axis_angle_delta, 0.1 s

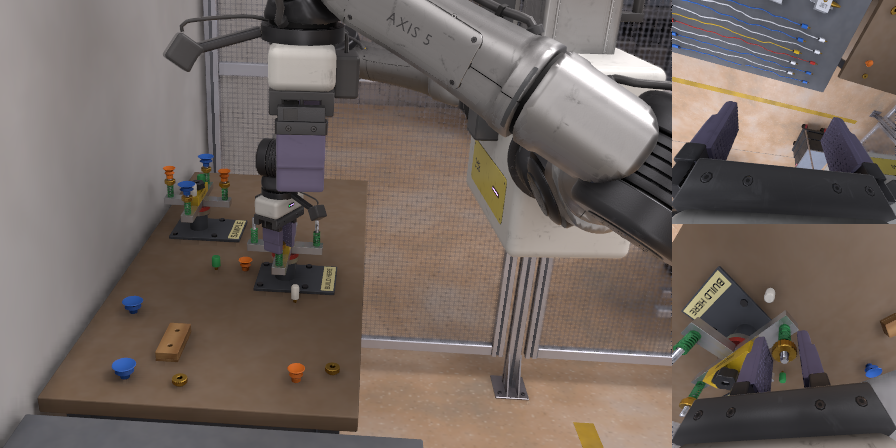R 421 -237 984, 0 0 -100, 54 84 0, 31. L 380 440 1386, 0 0 -100, 0 -100 0, 94. Base. Camera 379 1058 1592, -5 -92 -40, -100 4 4

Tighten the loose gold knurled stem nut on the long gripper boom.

right position: 0.0 0.0 0.1; rotation: 0.00 0.00 1.00 30.0
left position: 0.0 0.0 0.1
